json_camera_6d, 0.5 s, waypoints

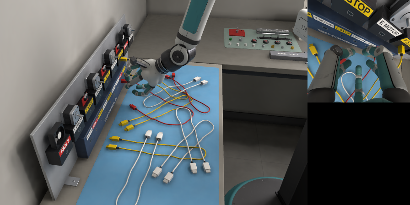R -77 -70 1096, -68 36 64, 56 -30 77, 40, tips 0 -28 147, 26 -9 146, 17 23 146, -17 22 147, -27 -8 146. Camera 688, -1 -81 -59
{"arm": {"position": [-0.077, -0.070, 1.096], "rotation": [-0.469, -0.883, -0.007, 0.561, -0.304, 0.770], "gripper": 0.040, "thumb": [0.000, -0.028, 0.147], "index": [0.026, -0.009, 0.146], "middle": [0.017, 0.023, 0.146], "ring": [-0.017, 0.022, 0.147], "little": [-0.027, -0.008, 0.146]}}

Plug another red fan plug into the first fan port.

{"arm": {"position": [-0.081, -0.018, 1.103], "rotation": [-0.491, -0.868, 0.074, 0.617, -0.286, 0.733], "gripper": 0.040, "thumb": [0.000, -0.028, 0.146], "index": [0.027, -0.008, 0.146], "middle": [0.017, 0.023, 0.146], "ring": [-0.017, 0.022, 0.146], "little": [-0.027, -0.008, 0.146]}}
